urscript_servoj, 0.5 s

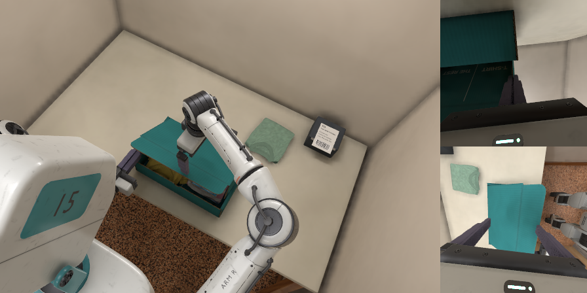R joints 116 13 -108 79 113 -82 -24, 511 -39 283, 9 0 -100, -99 7 -9, 128. L joints 60 40 -119 120 -43 -95 118, 496 162 141, 100 0 -5, 0 100 -5, 3. Torso joints 403. Base. Camera 93 -230 1179, 46 14 -88, 48 -87 11
servoj([2.0320, 0.2260, -1.8768, 1.3844, 1.9671, -1.4374, -0.4212]) # right
rq_move(0) # right
servoj([1.0393, 0.7049, -2.0762, 2.0889, -0.7586, -1.6610, 2.0635]) # left
rq_move(249) # left
set_torso([0.403])
set_base([0.000, 0.000, 0.0000])

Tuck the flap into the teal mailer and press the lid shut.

servoj([1.9926, 0.1189, -1.8675, 1.2886, 1.9612, -1.4314, -0.4740]) # right
rq_move(1) # right
servoj([1.0348, 0.7050, -2.0835, 2.0778, -0.7803, -1.6595, 2.0755]) # left
rq_move(245) # left
